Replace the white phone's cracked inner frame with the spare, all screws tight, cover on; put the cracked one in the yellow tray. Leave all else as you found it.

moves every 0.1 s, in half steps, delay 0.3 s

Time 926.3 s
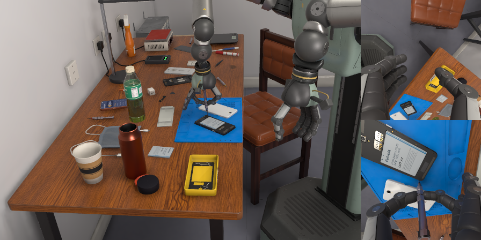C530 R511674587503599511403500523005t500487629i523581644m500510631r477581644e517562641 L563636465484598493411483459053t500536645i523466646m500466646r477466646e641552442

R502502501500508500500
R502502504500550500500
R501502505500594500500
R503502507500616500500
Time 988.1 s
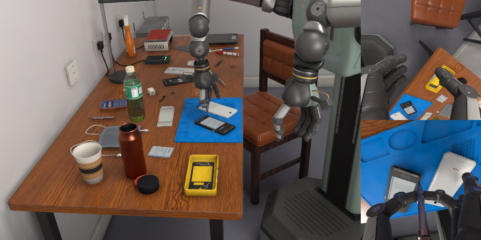C530 R513674587507600495551501586005t500487629i523581644m500510631r477581644e518574658 L563635465484598493411483459053t500536645i523466646m500466646r477466646e641552442

R505504499500604500500e501510505
R504502500500566500500
R503502502500524500500
hold
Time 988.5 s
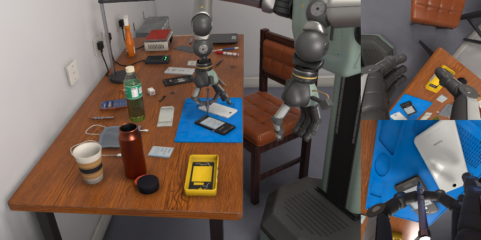C530 R513674587501600490599501517005t500487629i523581644m500510631r477581644e519577662 L563635465484598493411483459053t500536645i523466646m500466646r477466646e641552442

R502502501501502498500
hold
hold
R502494501
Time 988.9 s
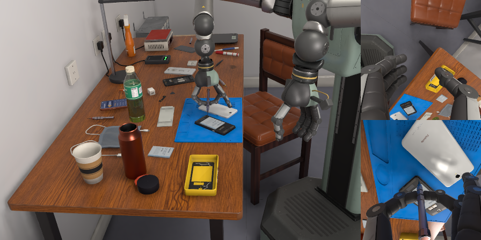C530 R513674586501600491599501512005t500487629i523581644m500510631r477581644e519576662 L563636465484598493411483459053t500536645i523466646m500466646r477466646e641552442

R501486498
hold
R503494499
hold
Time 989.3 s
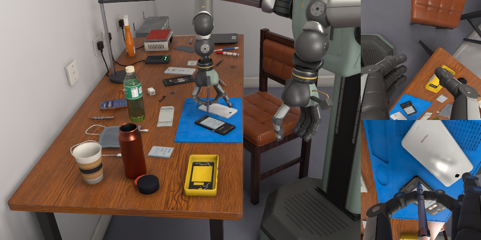C530 R513673586501600491599500512005t500487629i523581644m500510631r477581644e519576661 L563636465484598493411483459053t500536645i523466646m500466646r477466646e641552442

hold
R497496498500456500500
R491494495500412500500
R488492493500396500500e492486474
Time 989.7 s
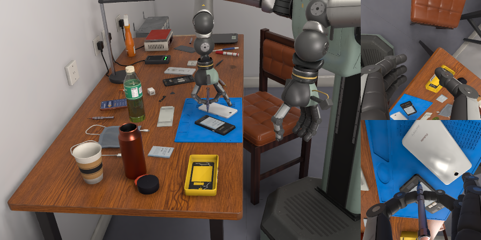C530 R513672586501600491599500512005t500487629i523581644m500510631r477581644e519576661 L563635465484598493411483459053t500536645i523466646m500466646r477466646e641552442

R488492493500396500500e492480467
R489492491499396502500e492478463
R489494491499396502500e492480463
R487492490498396499500e492480458
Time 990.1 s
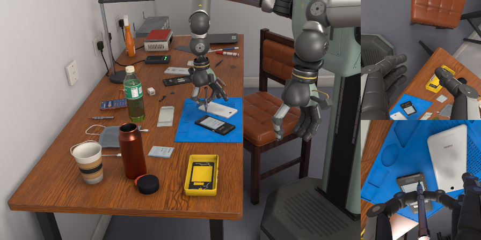C530 R511671584507600495560500580005t500487629i523581644m500510631r477581644e518573657 L563635465484598493411483459053t500536645i523466646m500466646r477466646e641552442

R486492492500396500500e493478456
R487492490500396500500e495476457
R487494487500396500500e496478456
R480500479500396500500e496480444
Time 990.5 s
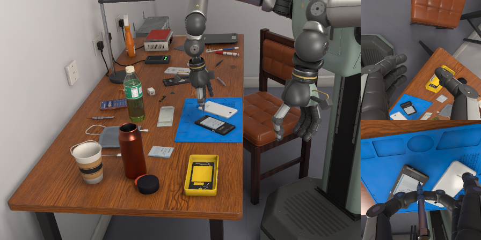C530 R508670582509600501486500599005t500487629i523581644m500510631r477581644e516568648 L563635465484598493411483459053t500536645i523466646m500466646r477466646e641552442

R471508471500394500500e495484434
R472510472500396500500e497486438
R479510476499404502500e500488449
R488506488499438502500
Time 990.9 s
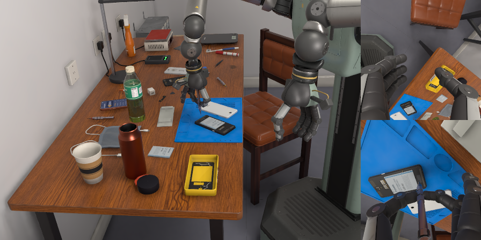C530 R503670578506600507426500568005t500487629i523581644m500510631r477581644e515564637 L563635465484598493411483459053t500536645i523466646m500466646r477466646e641552442

hold
hold
hold
R502510501498500499500
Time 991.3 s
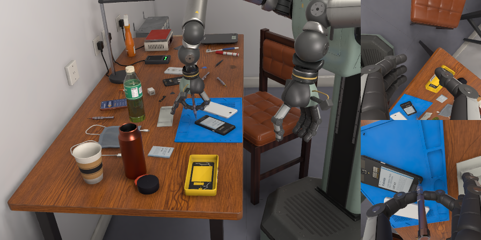C530 R500672575502600509404499527005t500487629i523581644m500510631r477581644e516562630 L563636464484598493411483459053t500536645i523466646m500466646r477466646e641552442

R504518500
R503514502
R502502501500508500500
R502502504500546500500
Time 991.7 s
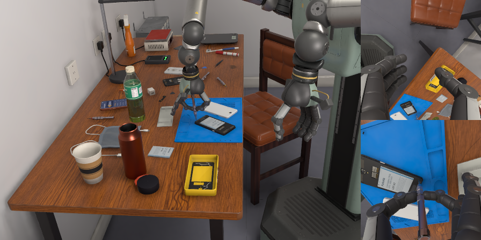C530 R500674575502600508404500527005t500487629i523581644m500510631r477581644e515563630 L563636465484598493411483458053t500536645i523466646m500466646r477466646e641552442

R501502505500586500500
R503502507500606500500
R504502505500612500500
R506502506500612500500e497526528
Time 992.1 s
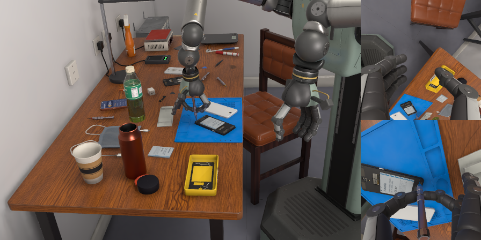C530 R500674575505600507417500556005t500487629i523581644m500510631r477581644e514566632 L563636464484598493411483459053t500536645i523466646m500466646r477466646e641552442

R506502506500614500500e499524530
R507502504500612500500e499526530
R505502503501612498500e499526530
R505504503501610498500
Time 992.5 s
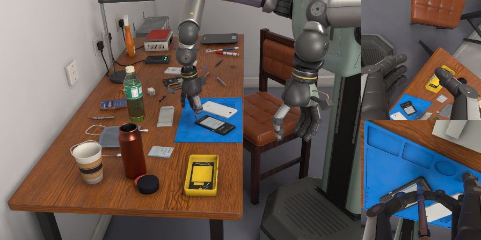C530 R501674576508600501486500599005t500487629i523581644m500510631r477581644e514571639 L563636465484598493411483458053t500536645i523466646m500466646r477466646e641552442

R506502501500610500500
R509502501500612500500
R507504500501612498500e501516517
R505502499501612498500
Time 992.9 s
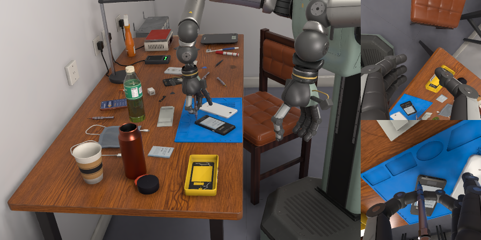C530 R502674575507600494563501577005t500487629i523581644m500510631r477581644e514576647 L563636465484598493411483459053t500536645i523466646m500466646r477466646e641552442

R505502499500604500500
R504502500500568500500
hold
hold
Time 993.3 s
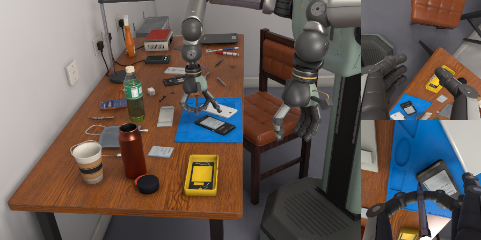C530 R502674575500600490600501502005t500487629i523581644m500510631r477581644e515579650 L563636465484598493411483459053t500536645i523466646m500466646r477466646e641552442

hold
R500494500
R499486497
R499486497
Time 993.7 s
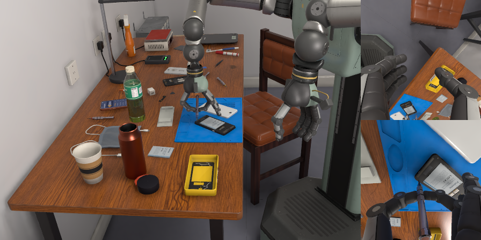C530 R502674575499600490600500498005t500487629i523581644m500510631r477581644e515580650 L563636465484598493411483459053t500536645i523466646m500466646r477466646e641552442

hold
hold
hold
hold
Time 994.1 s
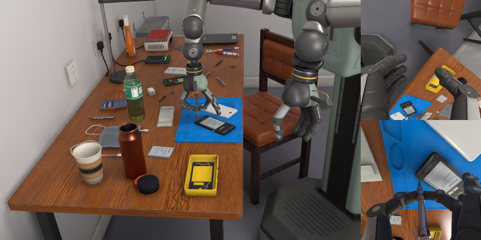C530 R502672574500600490600500497005t500487629i523581644m500510631r477581644e515579650 L563635465484598493411483459053t500536645i523466646m500466646r477466646e641552442

R501498503500494500500
R500498504500456500500
R500498504500414500500e499486490
R500500504500394500500
R500498504500390500500
R500498504500390500500e497480473
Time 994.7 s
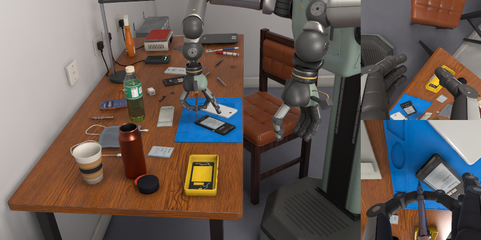C530 R502672575503600491596500530005t500487629i523581644m500510631r477581644e515578649 L563635465484598493411483459053t500536645i523466646m500466646r477466646e641552442

R498498503500388500500
R497498501499388502500
R497498501498390499500
R499498502498390499500e500474461
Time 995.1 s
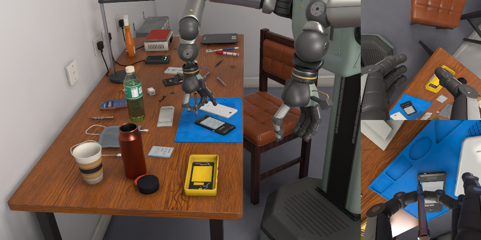C530 R502672575508600495552500586005t500487629i523581644m500510631r477581644e514574644 L563636465484598493411483459053t500536645i523466646m500466646r477466646e641552442

R497498501500390500500
R497498501499390502500
R498498499499390502500
R498498499500390500500
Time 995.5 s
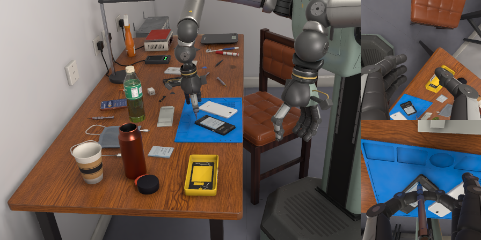C530 R501672575509600503462500593005t500487629i523581644m500510631r477581644e514568637 L563635465484598493411483459053t500536645i523466646m500466646r477466646e641552442

R500498500500396500500
R500498500498436499500
R502498501500478500500
hold
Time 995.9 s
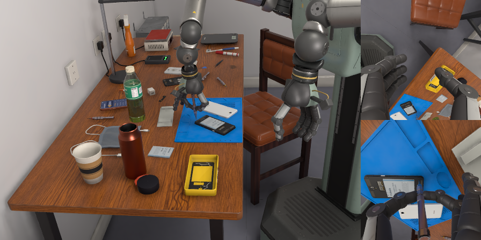C530 R500672575504600508411500545005t500487629i523581644m500510631r477581644e515564631 L563636465484598493411483459053t500536645i523466646m500466646r477466646e641552442

R502498501500500500500
hold
hold
R502510501
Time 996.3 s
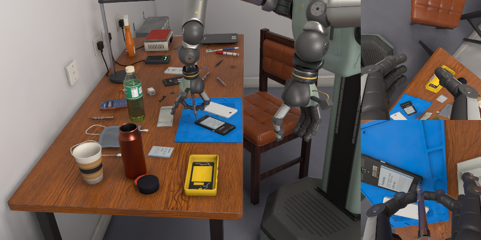C530 R500672575502600509404500527005t500487629i523581644m500510631r477581644e515563631 L563636465484598493411483459053t500536645i523466646m500466646r477466646e641552442

R503518499
hold
R501502503500508500500
R502502504500546500500e497510505
R501502505500586500500
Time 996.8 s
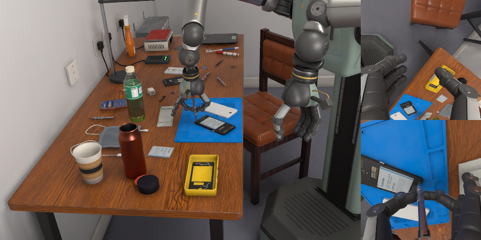C530 R500674575502600509404500527005t500487629i523581644m500510631r477581644e515564630 L563635465484598493411483459053t500536645i523466646m500466646r477466646e641552442

R503502507500606500500
R505502508500610500500
R506502506500614500500e497526533
R506502506500612500500e499522530
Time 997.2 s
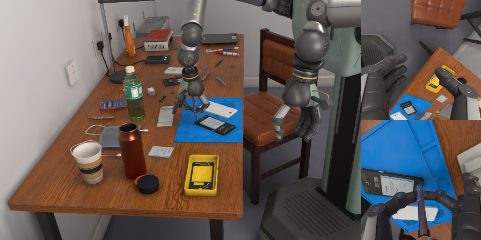C530 R500674575506600507424500564005t500487629i523581644m500510631r477581644e514568634 L563636464484598493411483459053t500536645i523466646m500466646r477466646e641552442

R507502504500612500500
R507502504502612501500
R507502504502612501500
R506504501500610500500
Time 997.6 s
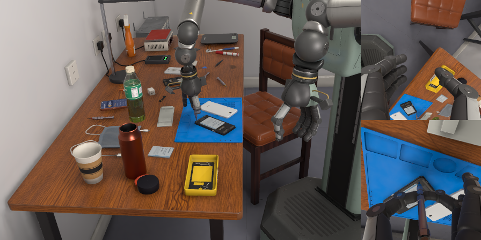C530 R501674575509600500496501600005t500487629i523581644m500510631r477581644e514573642 L563636465484598493411483459053t500536645i523466646m500466646r477466646e641552442

R506502501501610498500e501520522
R506502501501612498500
R505502499500612500500
R505502499500604500500e500512507
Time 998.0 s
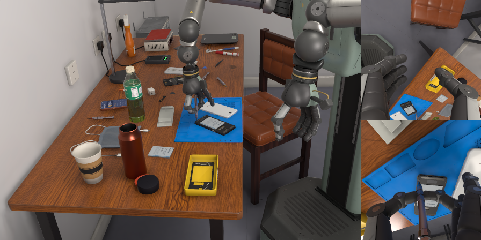C530 R502674575505600493578500563005t500487629i523581644m500510631r477581644e514577648 L563635465484598493411483459053t500536645i523466646m500466646r477466646e641552442

R503502499500566500500
hold
R503502502501504498500
hold
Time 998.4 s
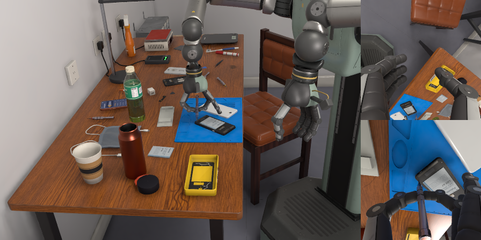C530 R502674575500600491600501501005t500487629i523581644m500510631r477581644e515580650 L563636465484598493411483459053t500536645i523466646m500466646r477466646e641552442

R502502501
R501494498
R501486498
R499486497
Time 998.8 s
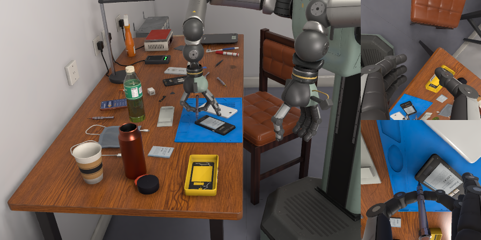C530 R502674575500600491600500497005t500487629i523581644m500510631r477581644e514580650 L563636465484598493411483459053t500536645i523466646m500466646r477466646e641552442

hold
hold
hold
R501500503
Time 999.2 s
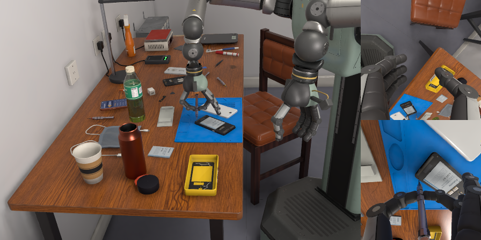C530 R502672574500600491600500497005t500487629i523581644m500510631r477581644e514579649 L563636465484598493411483459053t500536645i523466646m500466646r477466646e641552442

R501500503500492500500
R501498505500454500500
R501498505499414502500
R500498504497396501500
R500498504498390499500e498480476
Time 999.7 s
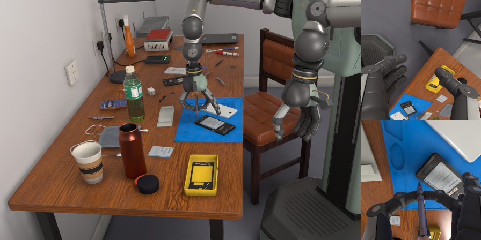C530 R502672574501600491599500512005t500487629i523581644m500510631r477581644e515579649 L563635465484598493411483459053t500536645i523466646m500466646r477466646e641552442

R500498504500390500500
R496498502499388502500
R498498503500390500500
R498498503500392500500
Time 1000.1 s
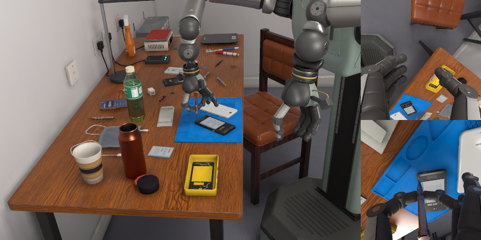C530 R502672575507600494560500580005t500487629i523581644m500510631r477581644e514575646 L563635465484598493411483459053t500536645i523466646m500466646r477466646e641552442

R497498501500390500500e499474462
R497498501500390500500
R498498499500390500500
R498498499498392499500
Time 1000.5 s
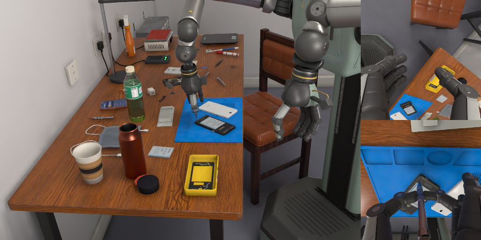C530 R501672576509600502482500598005t500487629i523581644m500510631r477581644e514571639 L563635465484598493411483459053t500536645i523466646m500466646r477466646e641552442

R498498499498390499500e507472469
R500498500499396502500
R501498498499436502500
R500498500500476500500
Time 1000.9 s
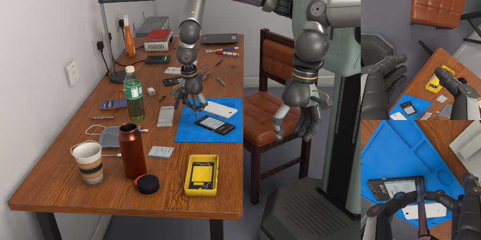C530 R500672575505600508415500553005t500487629i523581644m500510631r477581644e515565633 L563636465484598493411483459053t500536645i523466646m500466646r477466646e641552442

hold
hold
R503508502
R504516500
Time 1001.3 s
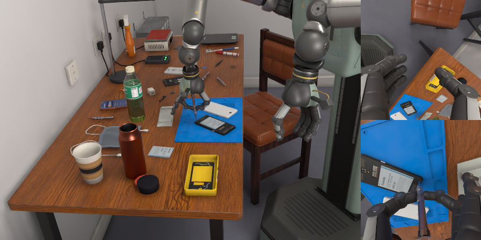C530 R500672575502600509404500527005t500487629i523581644m500510631r477581644e515563631 L563636465484598493411483459053t500536645i523466646m500466646r477466646e641552442

hold
R502502501500508500500
R501502503500546500500
R501502505500588500500
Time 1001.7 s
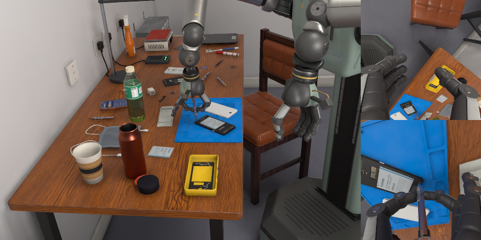C530 R500674575502600509404500528005t500487629i523581644m500510631r477581644e515564630 L563635465484598493411483459053t500536645i523466646m500466646r477466646e641552442

R503502507500608500500
R505502508500612500500
R506502506500612500500e497524533
R506502506500610500500e499522530
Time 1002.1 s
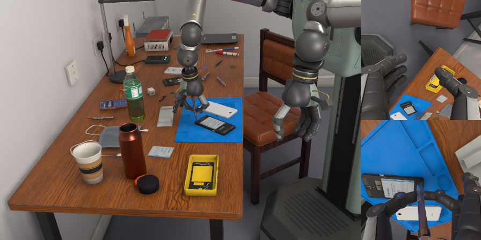C530 R501674575507600506439500579005t500487629i523581644m500510631r477581644e514568634 L563636465484598493411483459053t500536645i523466646m500466646r477466646e641552442

R505504503500612500500e499526530
R505504503500614500500
R507502504500612500500
R508502502500612500500
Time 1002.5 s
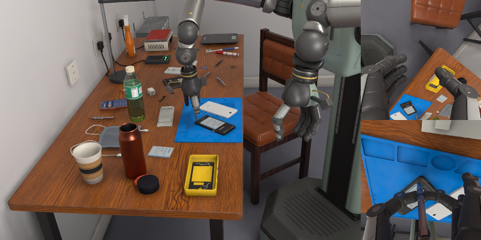C530 R501674576509600499507500600005t500487629i523581644m500510631r477581644e514573642 L563636465484598493411483459053t500536645i523466646m500466646r477466646e641552442

R507504500501610498500e501520517
R505504499501612498500
R505502499501612498500
R504502500500604500500
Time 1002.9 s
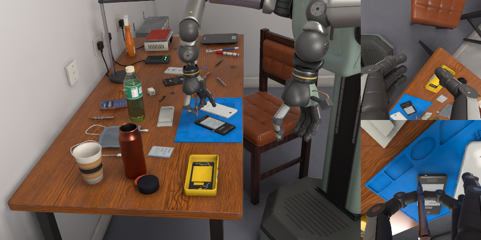C530 R502674575505600492584500555005t500487629i523581644m500510631r477581644e514578648 L563636465484598493411483459053t500536645i523466646m500466646r477466646e641552442

R503502499500568500500
hold
hold
hold
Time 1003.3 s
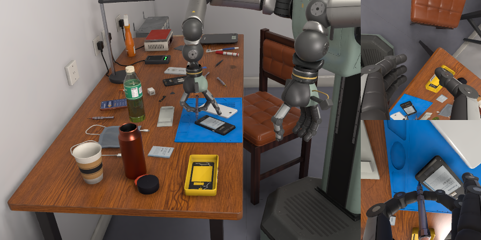C530 R502674575499600490600500497005t500487629i523581644m500510631r477581644e515581651 L563635465484598493411483459053t500536645i523466646m500466646r477466646e641552442

R502494501
R501486498
R499486497e500490493
Re500490493
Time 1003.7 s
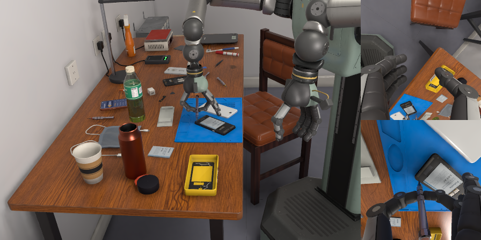C530 R502674575500600490600500497005t500487629i523581644m500510631r477581644e515581650 L563636465484598493411483459053t500536645i523466646m500466646r477466646e641552442

hold
hold
R526492471492522509500
R551488442483544520500
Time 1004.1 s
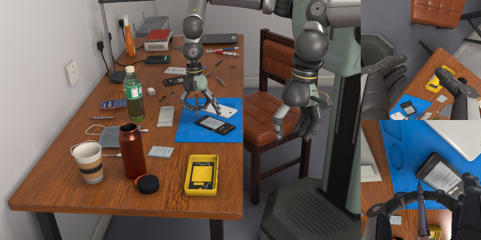C530 R502672574500600490600500497005t500487629i523581644m500510631r477581644e515579650 L563635465484598493411483459053t500536645i523466646m500466646r477466646e641552442

R559490432479550524500
R557498436475550522500
R551504442472550520500
R546508450470550519500e489510424
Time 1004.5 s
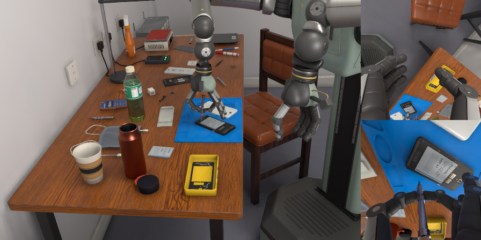C530 R511671562481596481594512467005t500487629i523581644m500510631r477581644e513580646 L563635465484598493411483458053t500536645i523466646m500466646r477466646e641552442

R543510456466548517500e494496413
R539512462466548515500e500486398
R532520473464546514500e508482384
R525524482465542512500e519482374
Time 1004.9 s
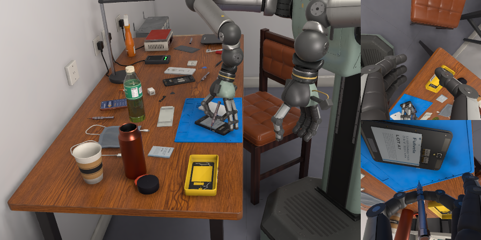C530 R519672552462588472577513437005t500487629i523581644m500510631r477581644e511582630 L563636465484598493411483459053t500536645i523466646m500466646r477466646e641552442

R515516490474526508500e518488411
R505504499489510503500
hold
hold
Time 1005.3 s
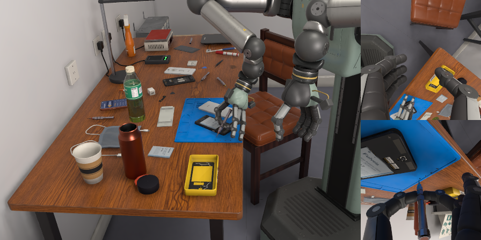C530 R524677546446576465555500416005t500487629i523581644m500510631r477581644e514578606 L563636464484598493411483458053t500536645i523466646m500466646r477466646e641552442

hold
R502500501
hold
R502504501
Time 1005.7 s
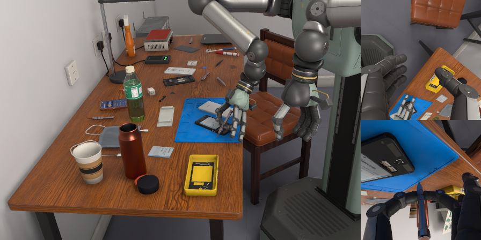C530 R524676547446576465555500416005t500487629i523581644m500510631r477581644e514578606 L563636465484598493411483459053t500536645i523466646m500466646r477466646e641552442

R502504501
R501504503
R501502503
hold
